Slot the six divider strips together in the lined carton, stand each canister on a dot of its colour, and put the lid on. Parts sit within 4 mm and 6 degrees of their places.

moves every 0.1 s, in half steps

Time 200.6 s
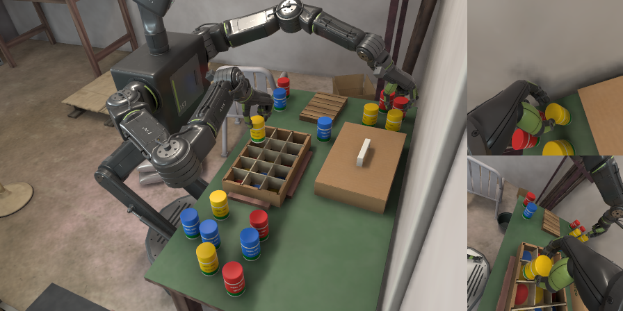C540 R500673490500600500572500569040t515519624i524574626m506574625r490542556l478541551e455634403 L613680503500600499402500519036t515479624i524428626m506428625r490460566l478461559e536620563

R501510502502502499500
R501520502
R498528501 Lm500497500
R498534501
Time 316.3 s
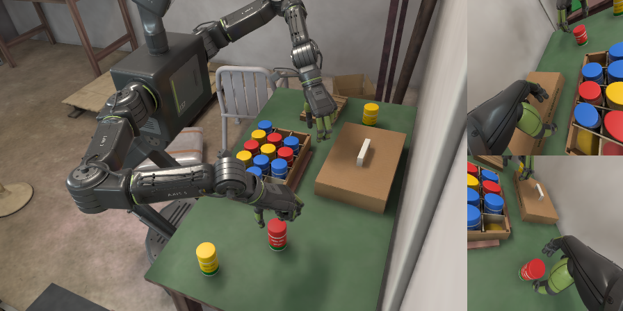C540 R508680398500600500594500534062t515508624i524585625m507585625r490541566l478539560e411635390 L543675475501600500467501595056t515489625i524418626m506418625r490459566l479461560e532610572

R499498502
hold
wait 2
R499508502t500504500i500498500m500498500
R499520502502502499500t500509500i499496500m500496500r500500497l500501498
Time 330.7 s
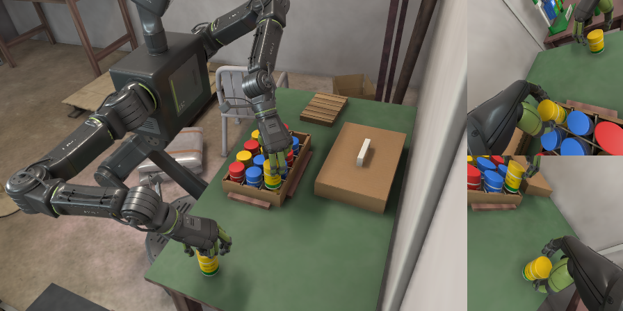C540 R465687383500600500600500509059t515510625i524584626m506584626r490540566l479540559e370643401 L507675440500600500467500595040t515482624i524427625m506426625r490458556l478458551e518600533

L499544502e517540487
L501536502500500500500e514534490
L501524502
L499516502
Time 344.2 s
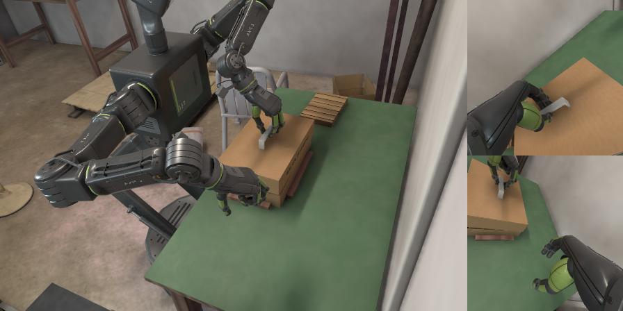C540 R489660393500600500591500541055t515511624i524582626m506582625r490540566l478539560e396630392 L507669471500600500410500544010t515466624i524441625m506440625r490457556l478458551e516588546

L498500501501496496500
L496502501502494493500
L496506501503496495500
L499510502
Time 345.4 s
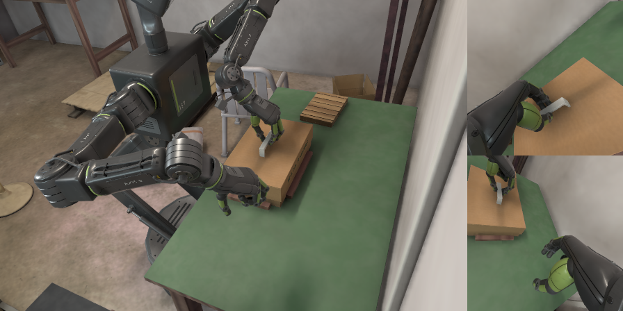C540 R489660393500600500591500541055t515511624i524582626m506582625r490540566l478539560e396630392 L507676471503600501409502541010t515466624i524441625m506440625r490457556l478458551e515590540

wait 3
R501498502 Lt501487496i498507498m500507497
Lt500499500i500500501m500501500
Lt500502500i500498500m500498500
Lt500504500i500496500m500496500
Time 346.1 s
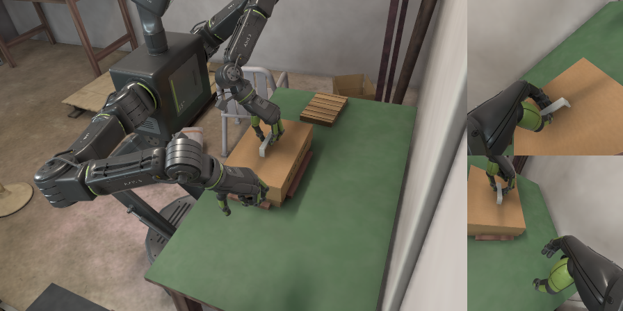C540 R489661393500600500591500541055t515511624i524582626m506582625r490540566l478539560e397630392 L507676471503600501409502541013t515468624i524440626m506439625r490457556l478458551e515590539

Lt500510500i500489499m500489500r500501502l500501501
Lt500517499i500483499m500484500r500503503l500502504
Lt500513500i500487500m500487500r500502506l500501503
Lt500507500r500501504l501501506
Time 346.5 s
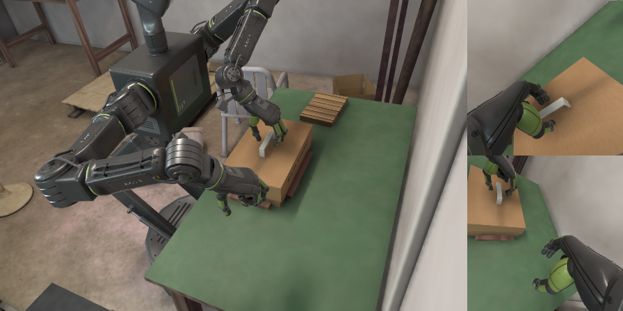C540 R489661393500600500591500541055t515511624i524582626m506582625r490540566l478539560e397630392 L507677471503600501409502541042t515482624i524425625m506425625r490460559l478460554e515590539

Lr500500503
L499498502r500500502l501501504
L499494502r500500502l500500502
L499488502r500500502
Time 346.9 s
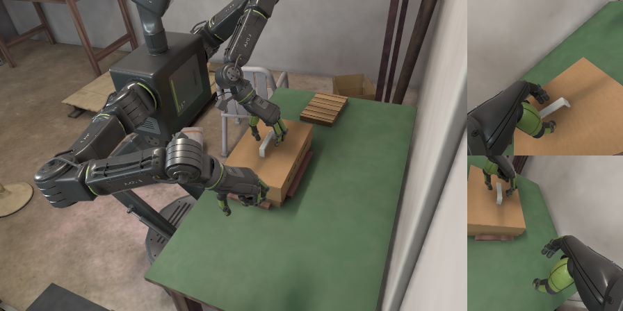C540 R489661393500600500591500541055t515511624i524582626m506582625r490540566l478539560e397630392 L507677471503600501409502541046t515484624i524423625m506423625r490460563l479461559e515590539

L499476502r500500502l500500501
L499462504r500500502
L502446506r500500502
L503432512
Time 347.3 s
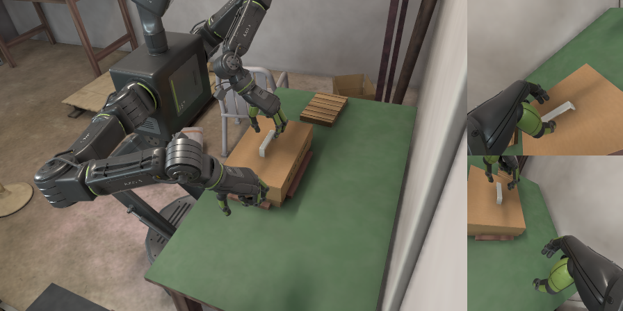C540 R489661393500600500591500541055t515511624i524582626m506582625r490540566l478539560e396630392 L507669471503600501409503541046t515483624i524423625m506423625r490460565l479461560e514587543

L509424524e490472551
L517420537e492472565
L521424550e498480573
L526432561e503488582
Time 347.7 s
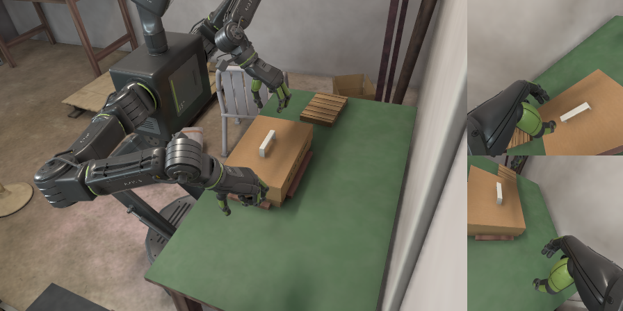C540 R489660393500600500591500541055t515511624i524582626m506582625r490540566l478539560e397630392 L510652479503600501409503541046t515483624i524423625m506423625r490460566l479461560e513582558

L529444565e503496582
L528454563e501502577
L524466555e500504565
L519476544
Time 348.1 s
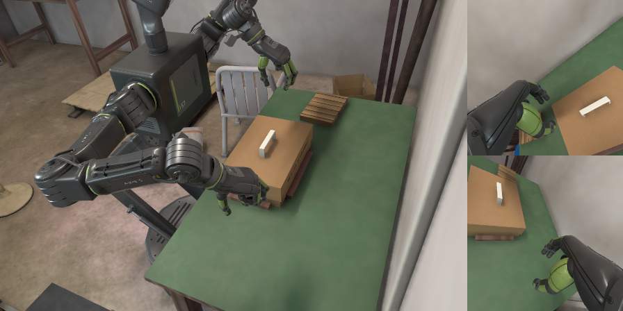C540 R489660393500600500591500541055t515511624i524582626m506582625r490540566l478539560e397630392 L517641493504600501409503541046t515483624i524423625m506423625r490460566l479461560e513582575

L515486531
L507492519
L502496508
hold
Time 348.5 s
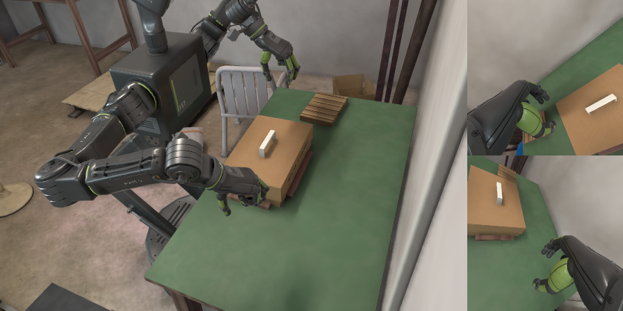C540 R489661393500600500591500541055t515511624i524582626m506582625r490540566l478539560e396630392 L519640496504600501409503541046t515483624i524423625m506423625r490460566l479461560e513583580

hold
hold
hold
hold
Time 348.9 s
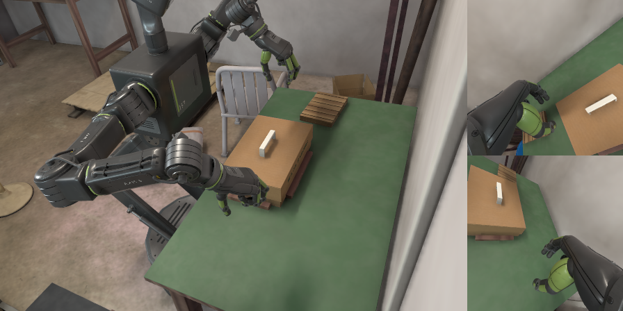C540 R489661393500600500591500541055t515511624i524582626m506582625r490540566l478539560e396630392 L519640496504600501409503541046t515483624i524423625m506423625r490460566l479461560e513583580

hold
hold
hold
hold
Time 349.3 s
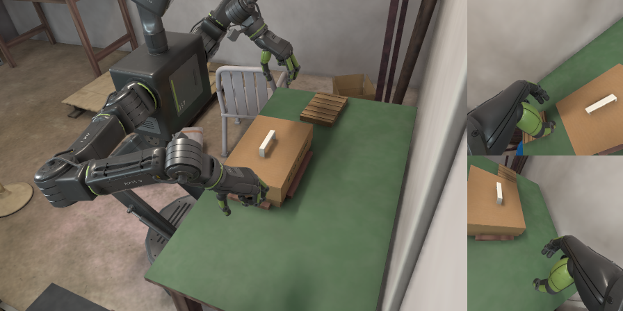C540 R489660393500600500591500541055t515511624i524582626m506582625r490540566l478539560e396630392 L519640496504600501409503541046t515483624i524423625m506423625r490460566l479461560e513583580

done
